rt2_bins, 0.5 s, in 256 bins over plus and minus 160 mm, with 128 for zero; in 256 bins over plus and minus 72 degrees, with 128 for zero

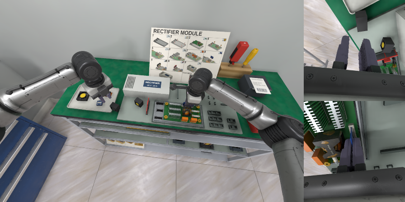R 541 -227 63, 0 1 -100, 98 -22 0, 1. L 555 179 151, 0 0 -100, 64 -76 0, 21. Camera 230 -6 584, 55 -5 -84, -9 -100 0

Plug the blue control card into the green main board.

0 128 128 128 128 128 128 223 128 128 128 128 128 128 197
